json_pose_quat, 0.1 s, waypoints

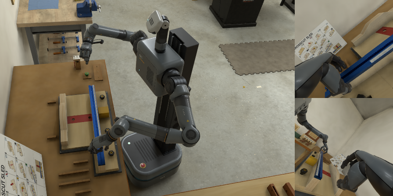R 373 -349 208, 39 55 -74, 42 61 67, 20, tips 17 21 124, 26 71 125, 6 44 75, -13 40 67. L 540 251 108, 1 -1 -100, -95 30 -1, 48, tips 17 -15 123, 27 -79 124, 6 -79 124, -13 -41 62. Base. Camera 848 1089 1454, -39 -57 -72, -87 49 8
{"right": {"position": [0.373, -0.349, 0.208], "rotation": [0.110, 0.277, 0.891, 0.342], "gripper": 0.020, "thumb": [0.017, 0.021, 0.124], "index": [0.026, 0.071, 0.125], "middle": [0.006, 0.044, 0.075], "ring": [-0.013, 0.040, 0.067]}, "left": {"position": [0.540, 0.251, 0.108], "rotation": [0.002, 0.593, -0.805, 0.008], "gripper": 0.048, "thumb": [0.017, -0.015, 0.123], "index": [0.027, -0.079, 0.124], "middle": [0.006, -0.079, 0.124], "ring": [-0.013, -0.041, 0.062]}, "base": [0.000, 0.000, 0.000]}

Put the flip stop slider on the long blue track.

{"right": {"rotation": [0.108, 0.282, 0.890, 0.341], "middle": [0.006, 0.044, 0.074], "ring": [-0.013, 0.041, 0.066]}, "left": {"position": [0.540, 0.251, 0.121], "rotation": [0.005, 0.589, -0.808, 0.006], "gripper": 0.049, "thumb": [0.017, -0.014, 0.123], "index": [0.026, -0.079, 0.125], "ring": [-0.013, -0.040, 0.067]}, "base": [0.000, 0.000, -0.001]}
